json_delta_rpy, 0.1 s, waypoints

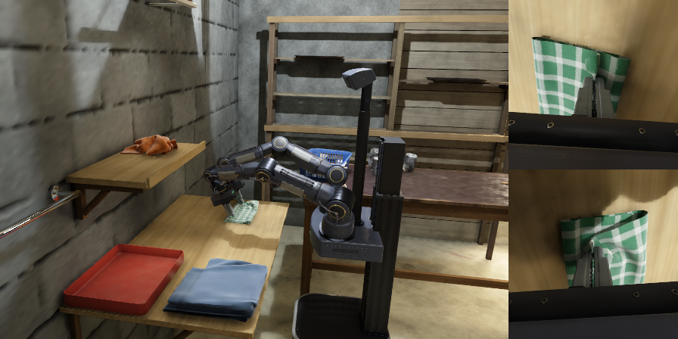R 556 -152 24, -42 0 -91, -91 0 42, 2. L 564 41 24, -42 0 -91, 91 -1 -42, 2. Base. Camera 177 1826 770, 15 -95 -27, -99 -16 2

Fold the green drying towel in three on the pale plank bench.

{"right": {"position": {"x": 3.4, "y": -0.7, "z": -2.1}, "rotation": {"roll": 0.3, "pitch": -0.2, "yaw": 0.0}, "grip": 0.05}, "left": {"position": {"x": 3.9, "y": 0.2, "z": -1.9}, "rotation": {"roll": 0.3, "pitch": -0.4, "yaw": 0.0}, "grip": 0.00}}
